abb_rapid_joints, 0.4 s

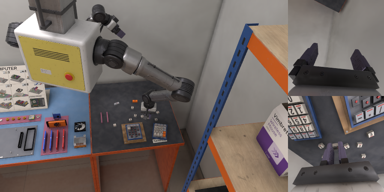R joints 16 65 -77 104 38 -48 46, 240 -380 61, 0 0 -100, -19 98 0, 15. L joints 45 -4 -45 115 30 -102 17, 456 -118 517, 42 -53 -74, 78 62 -1, 94. Torso joints 590. Base. Camera -838 -524 1298, 71 12 -70, 23 -97 7
T_ROB_R: MoveAbsJ [16.0,64.5,-77.3,104.0,38.0,-48.5,45.7], vmax, fine, tool0;
T_ROB_R: g_MoveTo 15.3;
T_ROB_L: MoveAbsJ [45.1,-4.5,-45.0,114.9,30.2,-102.0,17.3], vmax, fine, tool0;
T_ROB_L: g_MoveTo 94.0;
Set_torso [589.7];
Set_base [0.0,0.0,0.0];

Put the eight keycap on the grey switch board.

T_ROB_R: MoveAbsJ [18.0,64.4,-85.8,109.5,29.1,-49.6,17.6], vmax, fine, tool0;
T_ROB_R: g_MoveTo 10.4;
Set_base [-0.1,0.2,0.0];
